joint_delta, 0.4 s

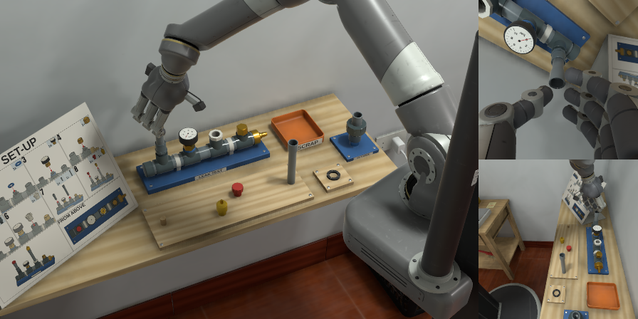R joints 8 51 34 88 -60 39 -66, 753 189 194, 35 8 -93, -27 96 -2, 15, tips 0 -20 176, 30 17 178, 0 18 178, -30 18 178. Torso joints 874. Base. Camera -484 941 1395, 56 -46 -68, -64 -77 -1

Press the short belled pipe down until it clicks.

R500500500500500500500485t500508500i500492500m500492500r500493500 B500500500
